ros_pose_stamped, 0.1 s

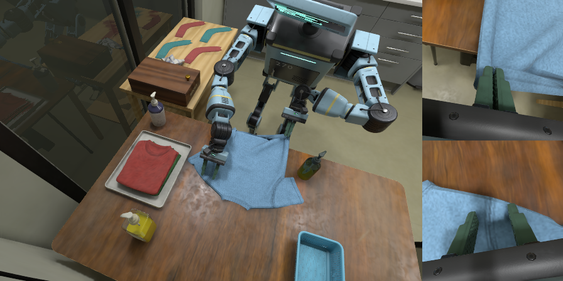R 817 -165 20, 61 4 -79, 9 -100 1, 42. L 457 92 46, 64 4 -77, 8 -100 1, 3. Base. Camera 1192 -10 871, -53 -22 -82, -43 90 4
right_pose: {position: {x: 0.8167, y: -0.1652, z: 0.0198}, orientation: {x: -0.945, y: -0.042, z: -0.323, w: 0.009}}
right_gripper: {position: 0.0419}
left_pose: {position: {x: 0.4568, y: 0.0924, z: 0.0462}, orientation: {x: -0.940, y: -0.038, z: -0.340, w: 0.010}}
left_gripper: {position: 0.0030}
base: {forward: 0.0000, left: 0.0000, turn_left: 0.000}

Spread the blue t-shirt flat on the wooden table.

right_pose: {position: {x: 0.8167, y: -0.1652, z: 0.0178}, orientation: {x: -0.945, y: -0.042, z: -0.323, w: 0.009}}
left_pose: {position: {x: 0.4568, y: 0.0925, z: 0.0462}, orientation: {x: -0.940, y: -0.038, z: -0.340, w: 0.010}}
left_gripper: {position: 0.0000}
